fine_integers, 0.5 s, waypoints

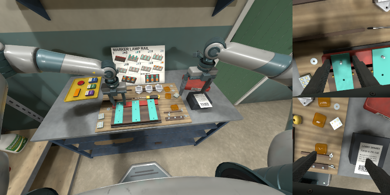R 515 -331 150, 0 0 -100, 0 -100 0, 128. L 545 123 61, 0 0 -100, 0 -100 0, 59. Base. Camera 133 -10 578, 65 -7 -76, -11 -99 0
51459,-33128,14969,-31391,42,-44,12800,54470,12253,6144,-31386,-13,20,5877,0,0,0

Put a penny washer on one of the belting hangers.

51475,-33136,14958,-31391,42,-33,12800,54492,13998,9122,-31258,-2744,46,5877,0,17,5
